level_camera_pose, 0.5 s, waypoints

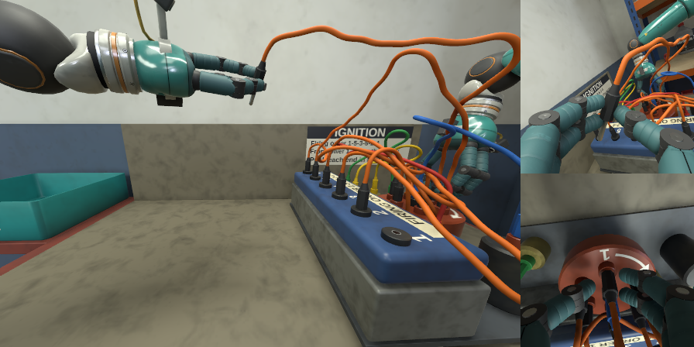R 368 114 345, -32 94 -8, 0 -8 -100, 24, tips 0 -21 145, 12 20 146, -12 20 146. L -13 -75 294, 89 -1 46, 42 46 -79, 9, tips 0 15 145, 12 -10 146, -12 -12 146. Base. Head -4 13. Camera 1071, 0 23 97, 100 0 0
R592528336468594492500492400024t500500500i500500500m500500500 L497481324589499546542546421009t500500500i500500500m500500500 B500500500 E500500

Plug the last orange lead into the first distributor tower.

R593523336468594492501492400026t500499500m500503500 L497481324589499546542545421000t500491496i500507497m500508497 B501500500
